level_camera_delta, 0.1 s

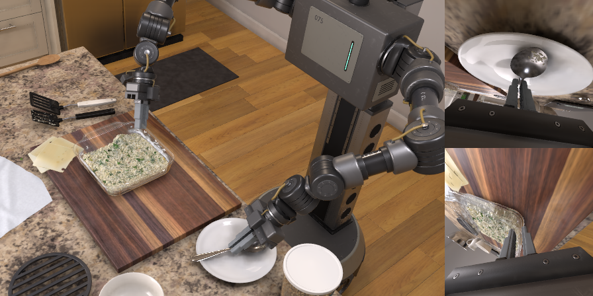R -162 975 1197, -2 79 -61, 49 54 68, 14. L 115 1017 797, -66 72 -22, 34 3 -94, 6. Camera 1955, 5 66 75, 100 -8 0

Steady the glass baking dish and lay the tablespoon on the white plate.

R500500500499500500522 L500501500500500500519
